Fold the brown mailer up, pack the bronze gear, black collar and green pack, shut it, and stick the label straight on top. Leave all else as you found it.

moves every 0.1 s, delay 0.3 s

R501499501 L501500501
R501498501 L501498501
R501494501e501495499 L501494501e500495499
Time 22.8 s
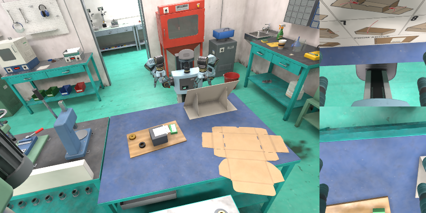C536 R481676573500600500600500509112t519434631i519566631m481566631r481434631e455655637 L566683559500600500400500491112t519566631i519434631m481434631r481566631e602657621

R501488501e500489499 L501488502e500489500
R501481502e500481500 L501482502e501481500
R501475502e500476499 L501476502e500477499
R501470502e502472499 L501470501e498475498
R501466501e503471498 L501466501e496475497
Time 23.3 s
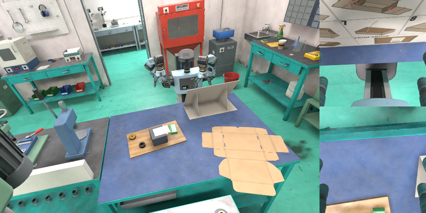C536 R481674573500600500600500508112t519434631i519566631m481566631r481434631e455653637 L566682559500600500400500491112t519566631i519434631m481434631r481566631e601656621

R501468501e503471498 L501468501e497474498
R501469501e502472498 L501469501e498474498
R501471501e501472499 L501471502e499474499
R501473502e500473499 L501473502e500474499
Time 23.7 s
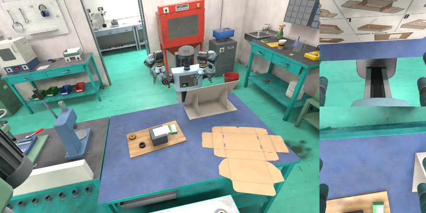C536 R481665573500600500600500508112t519434631i519566631m481566631r481434631e456645637 L566672559500600500400500491112t519566631i519434631m481434631r481566631e601648621

R501473502e500473499 L501473502e500474499
R501472502e500473499 L501473501e499474499
R501473501e500473499 L501473501e500473499
R501473501e500472499 L501473501e500473499
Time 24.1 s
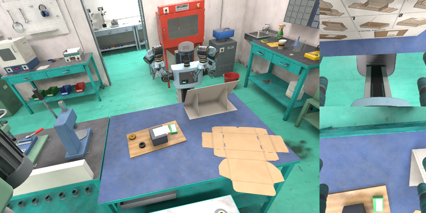C536 R481655573500600500600500508112t519434631i519566631m481566631r481434631e456635637 L566662559500600500400500491112t519566631i519434631m481434631r481566631e601639621

R501473501e500472499 L501473502e500473499
R501472502e501473499 L501472502e500473499
R501472502e501473499 L501473502e500474499
R501472502e501473499 L501472501e499474499
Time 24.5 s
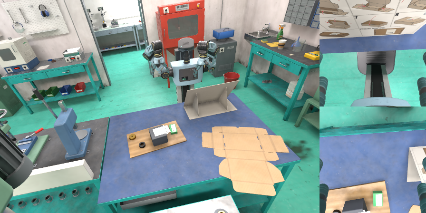C536 R481646573500600500600500508112t519434631i519566631m481566631r481434631e456626637 L566653559500600500400500491112t519566631i519434631m481434631r481566631e601630621

R501472501e501473499 L501473501e499474499
R501473501e500473499 L501473501e500474499
R501473501e500473499 L501473502e500473499
R501473501e500473499 L501473502e501473499
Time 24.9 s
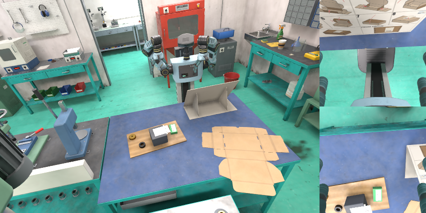C536 R481637574500600500600500508112t519434631i519566631m481566631r481434631e456617637 L566644559500600500400500491112t519566631i519434631m481434631r481566631e601620621

R501475502e499473500 L501476502e502472500
R501480502e497476500 L501481501e503474501
R501487502e498484500 L501487501e502482501
hold
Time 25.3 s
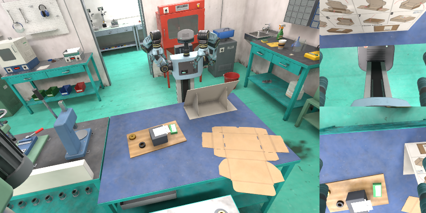C536 R481628573500600500600500508112t519434631i519566631m481566631r481434631e456608637 L566635559500600500400500491112t519566631i519434631m481434631r481566631e601611621

hold
hold
hold
hold
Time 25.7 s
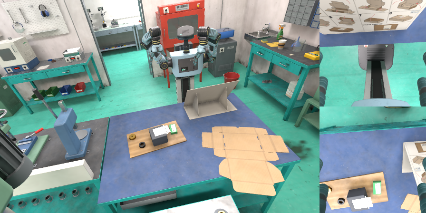C536 R481623574500600500600500509112t519434631i519566631m481566631r481434631e455602637 L566630559500600500400500491112t519566631i519434631m481434631r481566631e602604621

hold
B499504497
B497509492
B495514486
B494519481
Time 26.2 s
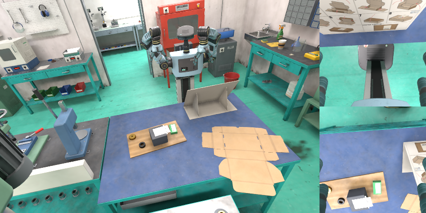C536 R481623573500600500600500508112t519434631i519566631m481566631r481434631e455602637 L566630559500600500400500491112t519566631i519434631m481434631r481566631e602604621

B492524476
L502500502 B491529472
B489534467
B488539462
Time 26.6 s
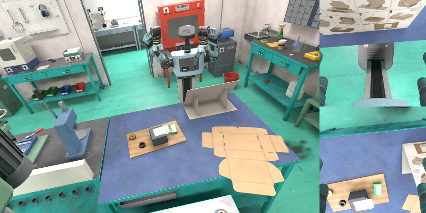C536 R482623578500600500600500505112t519434631i519566631m481566631r481434631e459602643 L567630561500600500400500495112t519566631i519434631m481434631r481566631e605604621

B487544458
B486548454
B485552450
B484556447
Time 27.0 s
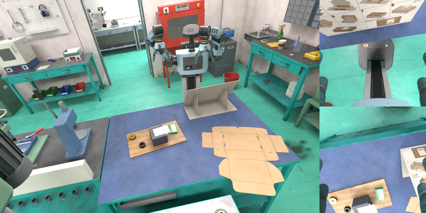C536 R487623589500600500600500496112t519434631i519566631m481566631r481434631e470602656 L570630564500600500400500504112t519566631i519434631m481434631r481566631e613604621

B483560443
B483563440
B482565437
B481568435
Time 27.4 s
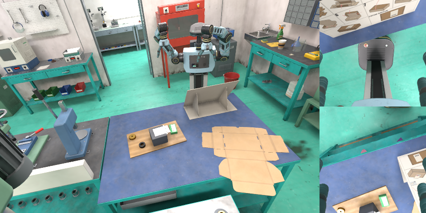C536 R497623606500600500598500482112t519434631i519566631m481566631r481434631e489602674 L575630570500600500402500518112t519566631i519434631m481434631r481566631e626604620

B480570433
B481572431
B480574429
B480575428
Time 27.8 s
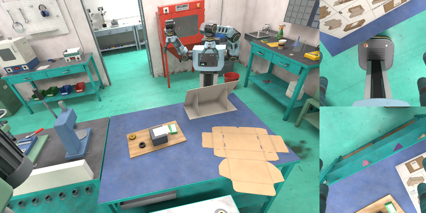C536 R512623625500600500593500464112t519434631i519566631m481566631r481434631e517602693 L583630575500600500406500535112t519566631i519434631m481434631r481566631e642604615

B480576428
R502499500 B480576428
B479576427
B480575428
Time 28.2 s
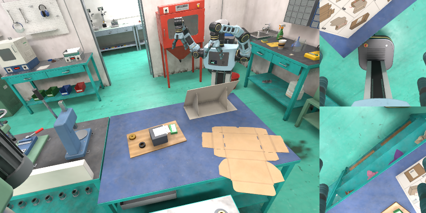C536 R533623642500600500584500446112t519434631i519566631m481566631r481434631e551602708 L592630579500600500416500554112t519566631i519434631m481434631r481566631e658604607

B480575429
B480574430
B480572431
B481570433
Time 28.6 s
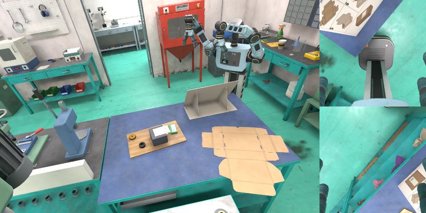C536 R558623656500600500571500430112t519434631i519566631m481566631r481434631e589602716 L603630582500600500429500570112t519566631i519434631m481434631r481566631e672604595

B482567435
B482565437
B483562440
B483559444
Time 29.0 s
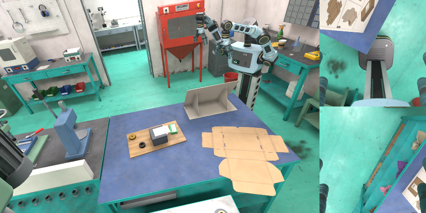C536 R584623663500600500556500417112t519434631i519566631m481566631r481434631e627602716 L613630582500600500444500583112t519566631i519434631m481434631r481566631e684604581

B484555447
B485551451
B486547455
B487543459
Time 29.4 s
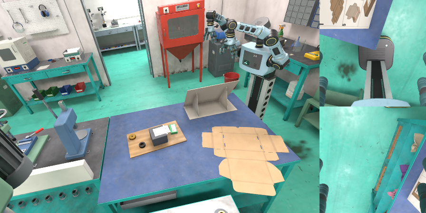C536 R607623665500600500541500409112t519434631i519566631m481566631r481434631e658602710 L622630580500600500459500591112t519566631i519434631m481434631r481566631e691604567

B489538463
B490533467
B491529472
B492524477
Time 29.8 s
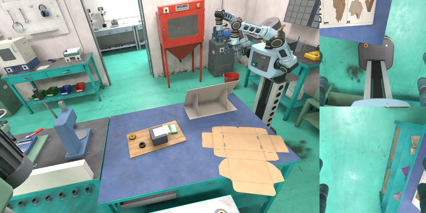C536 R625623664500600500528500404112t519434631i519566631m481566631r481434631e682602702 L628630578500600500471500596112t519566631i519434631m481434631r481566631e696604556

B494518483
B496513488
B498508493
hold
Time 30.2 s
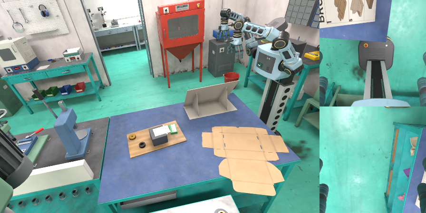C536 R636623662500600500520500402112t519434631i519566631m481566631r481434631e696602695 L632630576500600500480500598112t519566631i519434631m481434631r481566631e697604548

B499504499
B499510498
B499517497
B499523496
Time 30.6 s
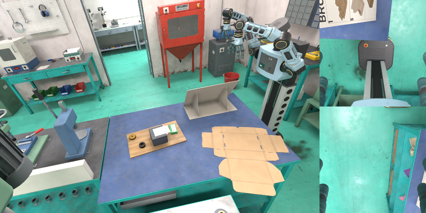C536 R639623661500600500518500402112t519434631i519566631m481566631r481434631e700602693 L633630575500600500482500598112t519566631i519434631m481434631r481566631e698604546

B499530496
B498536495
B498542494
B498547492
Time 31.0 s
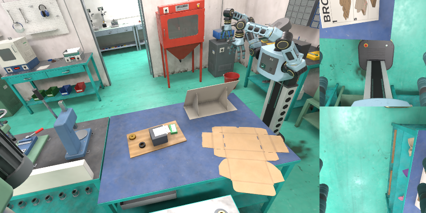C536 R641623657500600500517500401112t519434631i519566631m481566631r481434631e702602687 L634630571500600500483500598112t519566631i519434631m481434631r481566631e699604540

B498552491
B497557491
B497562491
B497566490
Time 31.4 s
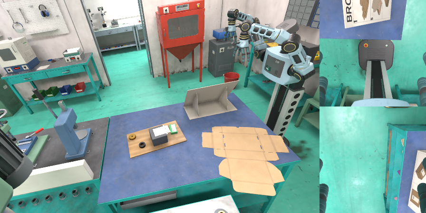C536 R645623642500600500515500401112t519434631i519566631m481566631r481434631e707602672 L637630556500600500484500599112t519566631i519434631m481434631r481566631e702604525

B498569489
B497571489
B497573489
B497575489
